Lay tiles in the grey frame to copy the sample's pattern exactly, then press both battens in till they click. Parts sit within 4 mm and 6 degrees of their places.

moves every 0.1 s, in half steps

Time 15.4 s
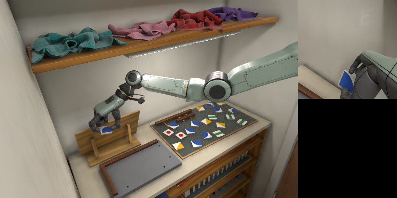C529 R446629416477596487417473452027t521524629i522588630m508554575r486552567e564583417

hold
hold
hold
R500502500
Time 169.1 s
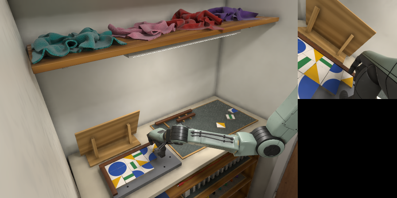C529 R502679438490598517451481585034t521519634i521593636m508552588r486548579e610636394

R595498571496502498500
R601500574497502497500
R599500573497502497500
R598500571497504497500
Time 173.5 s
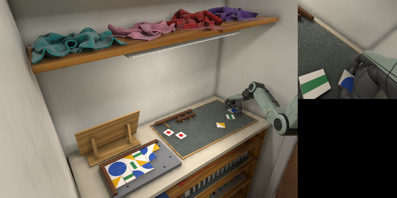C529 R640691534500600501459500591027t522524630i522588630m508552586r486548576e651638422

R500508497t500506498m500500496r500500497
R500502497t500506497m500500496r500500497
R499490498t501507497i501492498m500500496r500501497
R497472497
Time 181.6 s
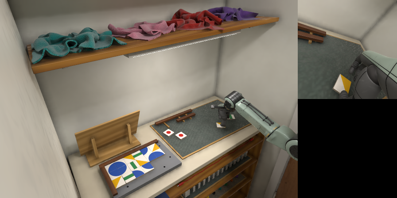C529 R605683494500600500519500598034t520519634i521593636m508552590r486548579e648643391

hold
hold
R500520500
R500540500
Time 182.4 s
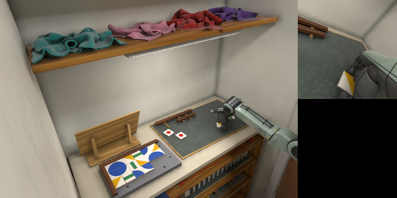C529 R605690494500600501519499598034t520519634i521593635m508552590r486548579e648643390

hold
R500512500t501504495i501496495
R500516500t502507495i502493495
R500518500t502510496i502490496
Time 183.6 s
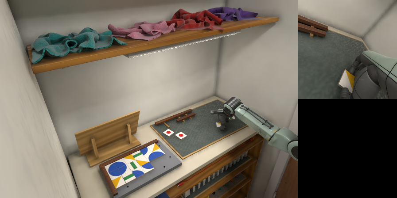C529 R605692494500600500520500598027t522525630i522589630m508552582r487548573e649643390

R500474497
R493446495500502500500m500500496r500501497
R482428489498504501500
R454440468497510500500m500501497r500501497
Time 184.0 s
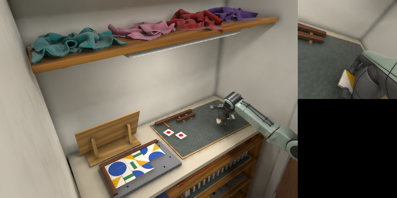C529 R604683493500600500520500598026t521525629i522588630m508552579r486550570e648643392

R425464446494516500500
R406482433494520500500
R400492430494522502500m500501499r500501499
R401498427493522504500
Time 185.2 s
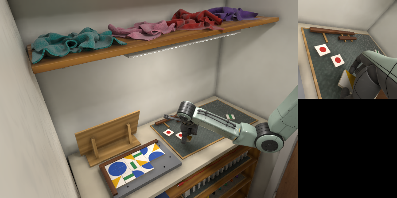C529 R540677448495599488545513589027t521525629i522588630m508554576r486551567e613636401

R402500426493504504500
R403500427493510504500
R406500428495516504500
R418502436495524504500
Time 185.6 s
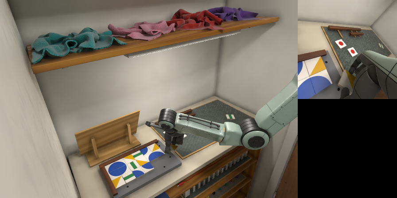C529 R518677432491599485551517584027t521525629i522588630m508554576r486551567e595628398

R433504447497530503500
R442506454497534503500
R456510464497542503500
R471518475497548503500
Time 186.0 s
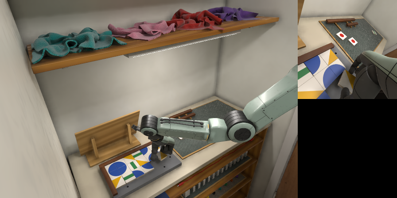C529 R505679422486598487572519567027t521525629i522588630m508554576r486551567e579615397

R480520480498546501500
R491510489498528501500
R496502498498510501500
R501500502
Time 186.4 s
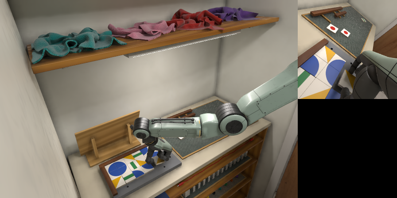C529 R502682420483598490585520549027t521525629i522588630m508554576r486551567e572608397

hold
R501500502
R498510501502498499500
R498520501
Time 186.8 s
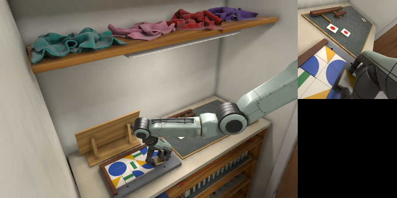C529 R502682420483598490585520549027t521525629i522588630m508554576r486551567e572608397

R498518501
R497514503501500502500
R494508502
R493502501
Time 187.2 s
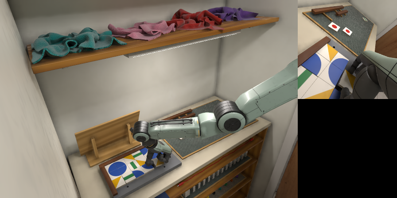C529 R501686420483598491585519550027t521525629i522588630m508554576r486551567e570606398

hold
hold
hold
R503502500t500505499i501494499
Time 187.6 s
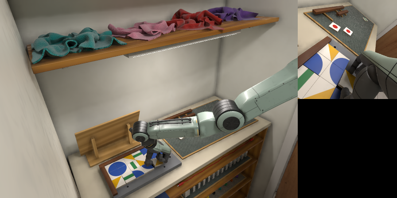C529 R500686420483598491585519550027t521525629i522588630m508554576r486551567e569605398

Rt500502500i500498500
R502496499t500499500i500501500
R500492497498500501500
R499492498t500499499
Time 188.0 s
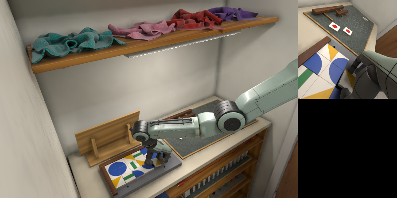C529 R500686420483598490584520550029t521524629i522590631m508554576r486551567e570606397

R500492500498500501500t500499500i500500501
R495494497t497497503i499503504
R491496492t497495506i498504506m500500501r500499501
R492494494t498497505i499502504m500499506r500498506
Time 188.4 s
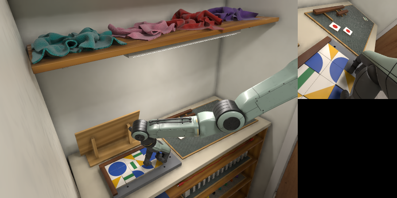C529 R499684419482598490584521550035t519520633i521594636m508554576r486551568e569605397

R496490498i500500501m500500507r500497507
R501476502m500500507r500499506
R507466505500498500500t501500500m500499505r500500504
R520476517500484500500t502500500m500499505r500500504
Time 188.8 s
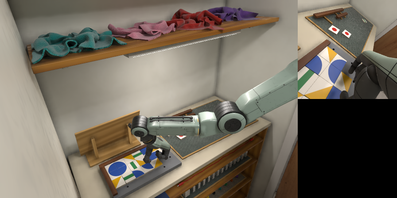C529 R500679420482598489583521552034t520519634i521593636m508553585r486549576e571606397

R535492528502468499500m500499504r500500504
R543500534502462499500m500500503
R551500541502462499500m500500502r500500502
R564500550503464497500
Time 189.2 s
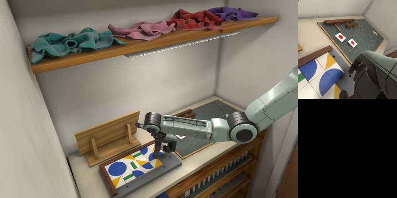C529 R510678428487598486565519573034t521519635i521593636m508552589r486549579e584619398

R572500557503464497500
R582500564503470497500
R594500572505482496500
R602502579506490498500
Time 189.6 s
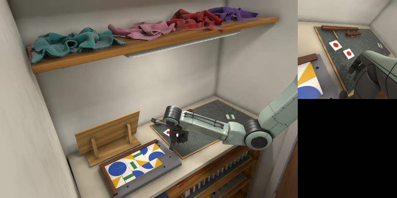C529 R530678442491599486551517585034t521519635i521593636m508552589r486549580e602631401

R604502582506494498500
R605500579505500496500
R603498580506504495500
R602500579507506496500
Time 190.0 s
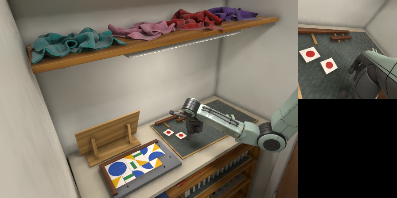C529 R553677460493599489551513585034t521519635i521593636m508552589r486549580e619638402

R603500580506506498500
R603500580505500496500
R603500580506488495500
R603500580507482496500
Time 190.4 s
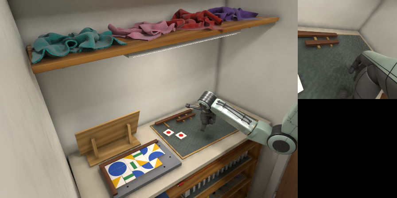C529 R577677477496600492547509588034t521519635i521593636m508552589r486549580e632641402

R603500580506480498500
R603500580506480498500
R603500580507480496500
R600498580509480498500
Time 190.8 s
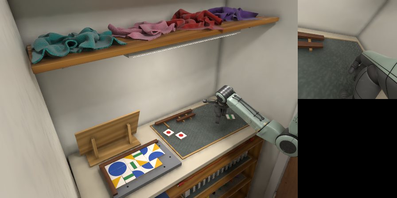C529 R600677494498600495533506594034t521519635i521593636m508552589r486549580e642643399

R599500578507480499500
R600504577506480498500
R600510577507480496500
R584520567507482499500
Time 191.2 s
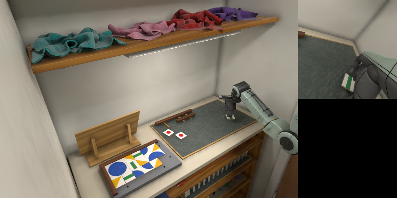C529 R620678509500600498519503598034t521519635i521593636m508552589r486549580e645643401

R556534547506488500500
R531532526
R511516509
hold
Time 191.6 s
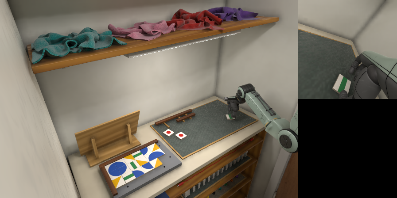C529 R629683515499600500514500599034t521519635i521593636m508552589r486549580e646643402

R500502500502500499500
hold
hold
hold
R497520500
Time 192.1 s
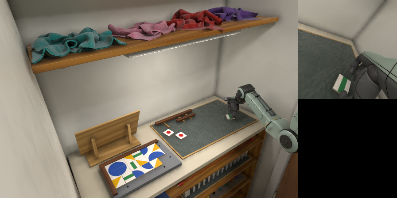C529 R629683515500600500514500599034t521519635i521593636m508552589r486549580e646643402

R496538498
R499536498
R500524500
R500512500
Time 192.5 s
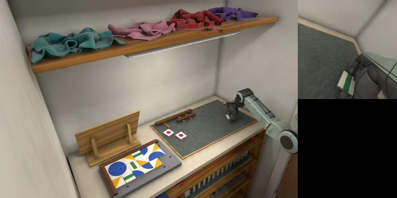C529 R628690515500600500514500599034t521519634i521593636m508552589r486549580e647643401

hold
hold
R500512500t501503495i501497495
R500516500t501507495i501493495
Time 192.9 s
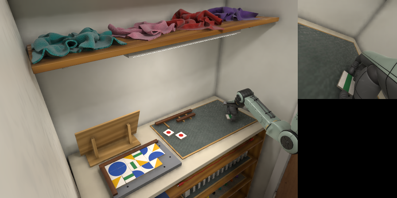C529 R628690515500600500514500599034t521520633i521593634m508552589r486549580e647643401

R498518501t502510496i502490496
R498516501t500503501i500499500
Rt500501502i500498500m500500499r500500498
R499514498t500503501i501496499m500500496r500500496
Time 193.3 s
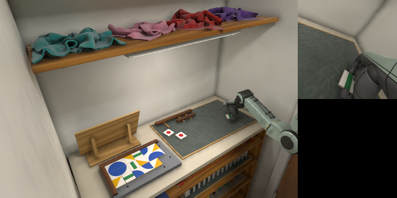C529 R628691515500600501514499599028t522524630i522589631m508552589r486549579e647643401

Rt500504501i501494500
Rt500505500i501493498m500500496r500500496
R502508499t501507497i501492498m500500496r500500497
R500502497m500500496r500500497
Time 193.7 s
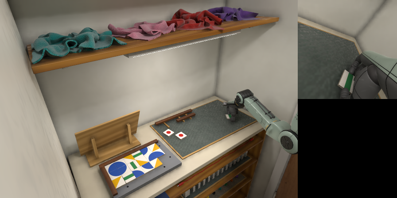C529 R628692515500600500514500599027t521524630i522588630m508553585r487549575e647643401

R500490500t501507498m500500496r500501497
R499472498
R492444494500498500500m500500496r500501497
R480428483500496500500
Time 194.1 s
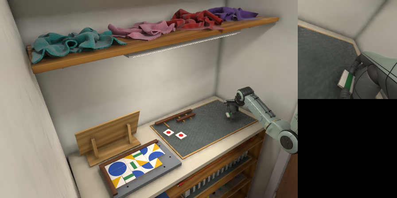C529 R628685515500600500513500599027t522524629i522588630m508553579r486550571e647643401

R449442459503492500500m500501497r500501497
R419470433503486500500
R404486422504484499500
R401494419504484499500
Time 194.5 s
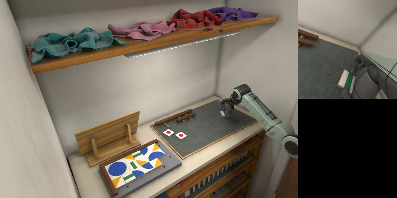C529 R612677503500600504505496600027t522524629i522588630m508554576r486551568e647643394

R401500419504482502500
R403502420503482503500
R401502419503482503500
R401502419504484502500
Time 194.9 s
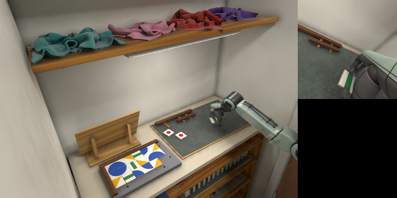C529 R590677485500600507492493599027t522524629i522588630m508554576r486551568e650643388

R401502419504484502500
R401502419501482502500
R401500419503482503500
R403500420503482503500
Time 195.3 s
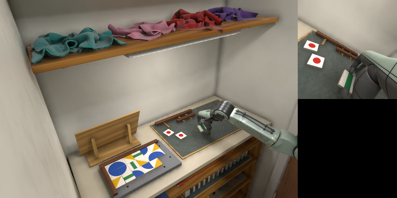C529 R568677468498599511479489597027t522524629i522588630m508554576r486551568e650643389

R401500419503482503500
R401500419503482503500
R400502420503484503500
R401502419503484503500
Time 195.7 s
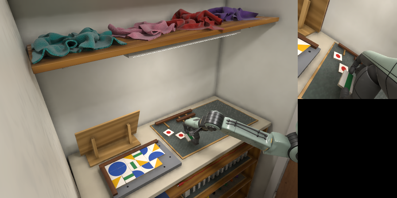C529 R545677451496599514467485593027t522524629i522588630m508554576r486551568e642643391

R403500420503482503500
R403500420503482503500
R403504420503482503500
R409510425503484503500
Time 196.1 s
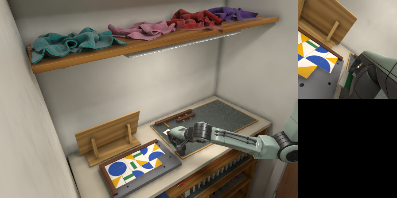C529 R523677434492598517456482588027t522524629i522588630m508554576r486551568e629642391

R431520444501488504500
R456526464500492503500
R480518483
hold
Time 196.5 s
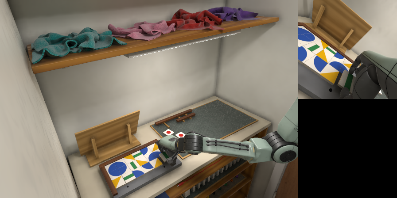C529 R512682425490598517451480585027t522524629i522588630m508554576r486551568e622640390

hold
hold
R498512501501498502500
R497524500501496502500
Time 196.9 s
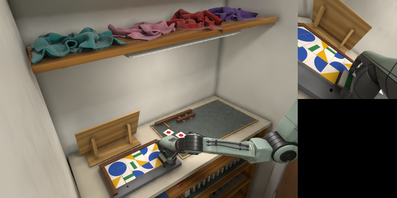C529 R512682425490598517451480585027t522524629i522588630m508554576r486551568e623640390

R498522501
R497514503
R494508502500500503500
R493504501
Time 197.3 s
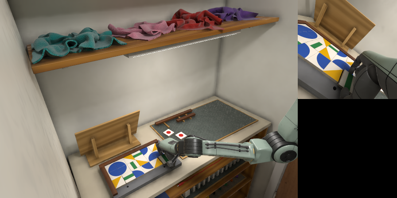C529 R511686426488598517450479584027t522524629i522588630m508554576r486551568e623640390

R497500500500500500500
hold
hold
R499500498t499505499i501494499r500501499
Rt500502500i500498500r500501500
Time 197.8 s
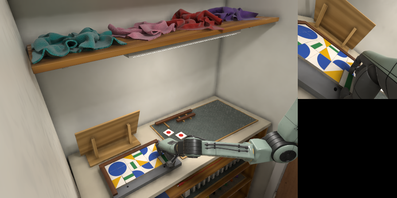C529 R511686425488598517450479584027t522525629i522588630m508554576r486551568e622640390

R500498500t500499500i500501500r500499500
R501494502r500499501
R503490503500502500500t500499499
R503490503t500499500i500501500
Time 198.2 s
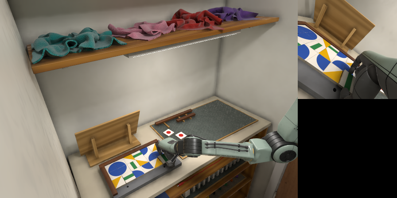C529 R511685426488598517450479584029t522523629i522590631m508554576r486551568e622640390

R497494508t497497504i499503504
R492498512t498496504i499504505m500500502r500500501
R494496508t498498503i499502504m500499507r500498506
R500490503t499499502
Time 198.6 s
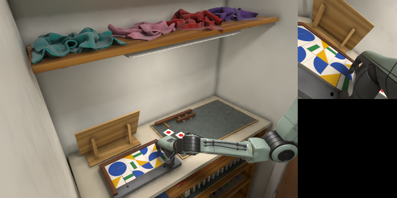C529 R510684428489598517450479584035t520519633i521593635m508553579r486550570e621640391

R502476499
R502464499499500498500t501500501m500500503r500500502
R498460501489500491500m500500504r500500503
R498464504480500486500m500500504r500500504
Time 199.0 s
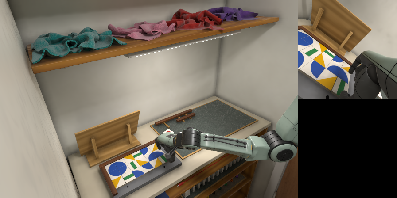C529 R510677427491599514450484585034t520519634i521593636m508552585r486549575e619639391

R498478504485500489500m500500504r500500504
hold
R500500500
hold
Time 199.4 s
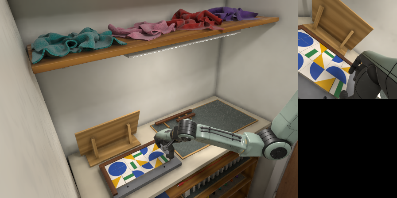C529 R510675427496600507449492586034t521520634i521593636m508552589r486549579e616638392

hold
Rt501497503i500504505m500500505
Rt502488511i502514512m499502524
Rt500478514i505525513m498526549
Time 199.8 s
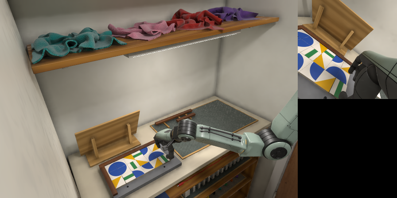C529 R510675427496600507449492586041t522515639i521599642m508552598r486549579e616638392

Rt498473509i509522508m500564552
Rt498480502i507515501m501562533
Rt499491500i505506500m502546510
Rt500496499i502504499m501520500
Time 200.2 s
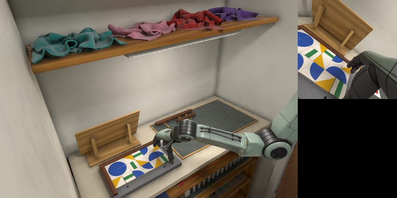C529 R510675427496600507449492586109t520489648i529623650m507612650r486549579e616638392

hold
hold
hold
R512500526t500509501i500493501m500496500
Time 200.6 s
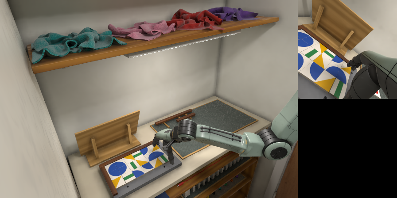C529 R510675427496600507449491586115t520486647i530626649m508626649r486549579e616638392

R527498556497502500500t500512501i500490501m500492500
R542498585t500514501i500488500m500489500
R551498609497500500500t499512500i500490500m500489500
R556500618499500498500t499511500i500490500m500489500
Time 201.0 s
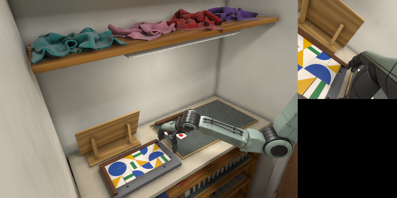C529 R519675445496600505450494586092t520502649i530612650m508614649r486549579e621639397

R555498619499502498500t500511500i500490500m500489500
R555498616499502498500t500511500i500489500m500489500
R555498616499502498500t500511500i500489500m500489500
R556498618499502498500t500511500i500489500m500489500
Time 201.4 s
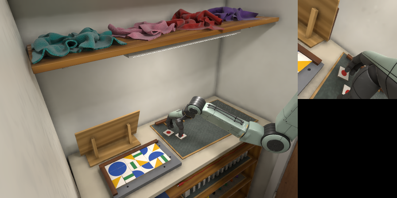C529 R532674471497600503450496587065t519516649i530598650m508600650r486549579e625639404

R555498619499502498500t500509500i500489500m500489500
R553498618499502498500t500509500i500489500m500489500
R555498616500502497500t500508500i500490500m500489500
R555502616500502497500t500507500i500495500m500496500
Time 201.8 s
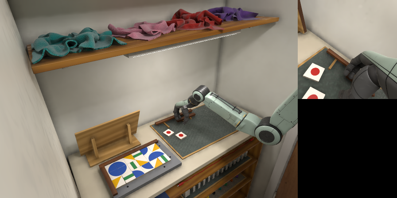C529 R545674497499600501451498587039t519527649i530584650m508586650r486549579e624637414

R551506612499502498500t500502500i500496500m500496500
R540514587t500503500m501497500
R527518556m500498500
R514514525502500499500t501500500
